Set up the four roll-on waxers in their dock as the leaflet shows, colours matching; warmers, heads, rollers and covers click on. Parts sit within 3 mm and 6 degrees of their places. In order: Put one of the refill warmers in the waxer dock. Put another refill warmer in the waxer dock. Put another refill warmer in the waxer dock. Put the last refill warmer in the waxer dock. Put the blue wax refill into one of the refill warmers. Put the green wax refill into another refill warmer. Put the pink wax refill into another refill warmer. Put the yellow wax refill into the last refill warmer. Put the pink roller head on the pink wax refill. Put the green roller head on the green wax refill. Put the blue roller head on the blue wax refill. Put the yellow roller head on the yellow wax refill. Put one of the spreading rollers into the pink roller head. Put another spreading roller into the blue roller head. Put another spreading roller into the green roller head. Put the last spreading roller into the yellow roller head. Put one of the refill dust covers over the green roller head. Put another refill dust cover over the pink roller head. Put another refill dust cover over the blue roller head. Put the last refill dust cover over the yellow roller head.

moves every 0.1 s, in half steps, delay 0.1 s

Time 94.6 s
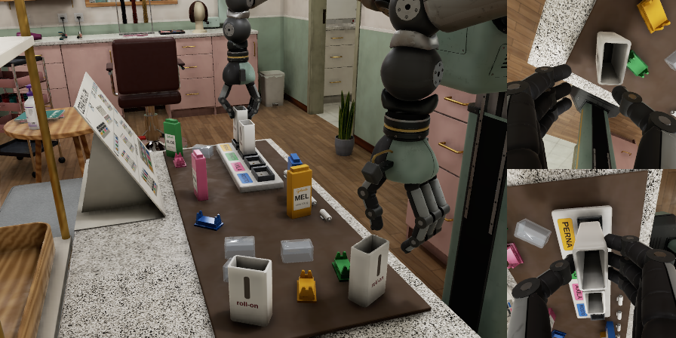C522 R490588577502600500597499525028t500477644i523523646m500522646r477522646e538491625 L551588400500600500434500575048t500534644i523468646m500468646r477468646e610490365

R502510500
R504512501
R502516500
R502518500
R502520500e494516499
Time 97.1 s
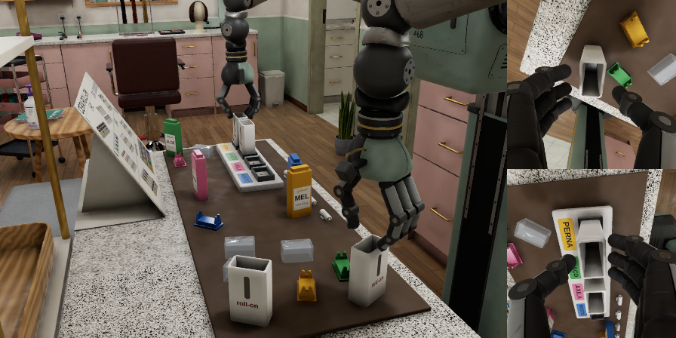C522 R489586577502600500597498526040t500471644i523529646m500529647r477529647e538493625 L542587401500600500432500573048t500534644i523468646m500468646r477468646e602488368

R479436487500482500500t500507501i500491500m500491500r500490500e489464479
R465450481500474500500t500511501i500488500m500488500r500488500
R458464477500470500500t500503500i500499500m500499500r500498500
R456474477500466500500t500513496i500494498m500494498r500493498
R454478477500464502500t500503500i500498500m500498500r500497500
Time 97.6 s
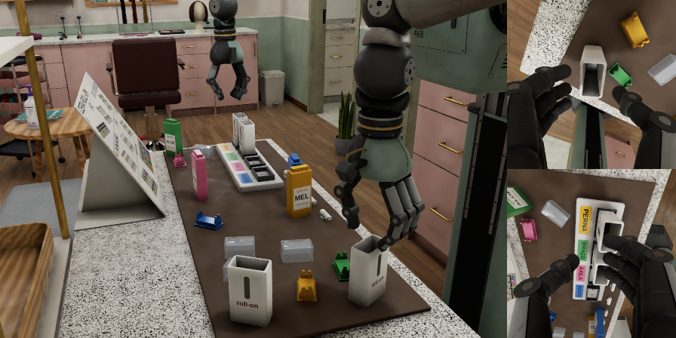C522 R481572572502600500589498546028t500476645i523522647m500522647r477522647e535485620 L542587400500600500432500573048t500534644i523468646m500468646r477468646e602488368

R456480477500466502500t500504500i500496500m500496500r500496500
R456480477500466502500i500497501m500497501
R454482477500464502500t500509497i500496499m500496499r500495499
R458484477500468502500t500500501i500500501m500499500r500499500
R464484481500472502500i500499500
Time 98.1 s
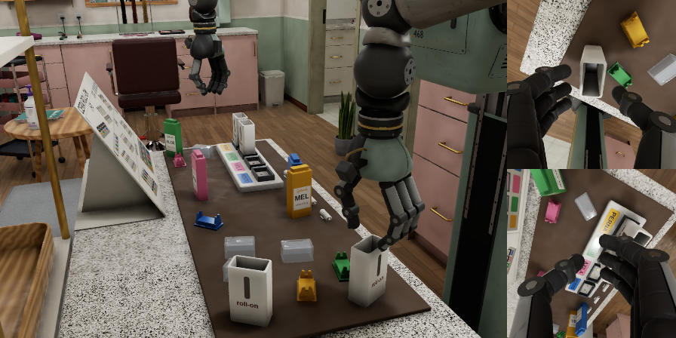C522 R468567566501600500569499572015t500484644i523517646m500517646r477516646e528481608 L542587400500600500432500573048t500534644i523468646m500468646r477468646e602488368

R475488486500480502500
R483492492500486502500t500498500i500499500
R494494499
R500496500
hold
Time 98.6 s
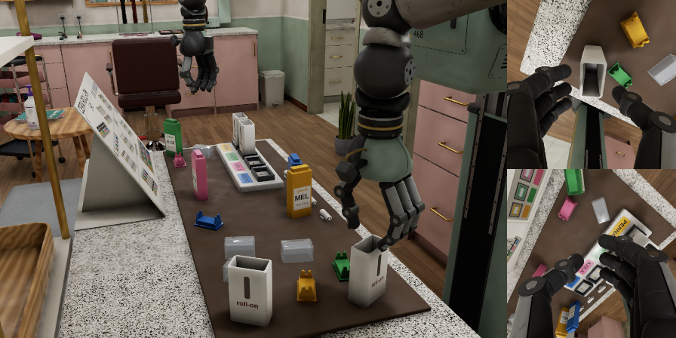C522 R462565563500600499559500581018t500481645i523517647m500517646r477516646e524479601 L542587400500600500432500573048t500534644i523468646m500468646r477468646e602488368

hold
L502506500
R502500500500498500500 L500516500
L500524500
R502498500 L502530500500500502500
L504532501e493528496
